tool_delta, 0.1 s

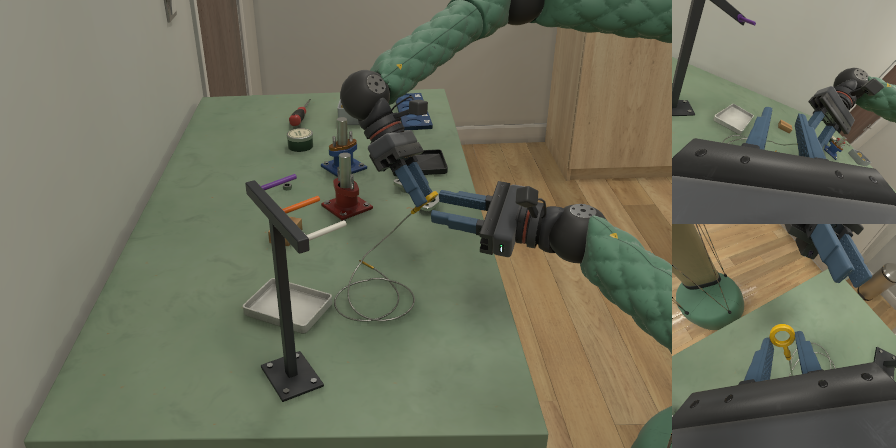R 124 604 1116, 45 73 -52, -46 -31 -83, 31. L 144 563 1003, -92 -4 40, 39 -34 86, 34. Camera 775, -2 50 86, 100 5 0

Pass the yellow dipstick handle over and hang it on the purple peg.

R510513488496513512469 L489516505486497515500
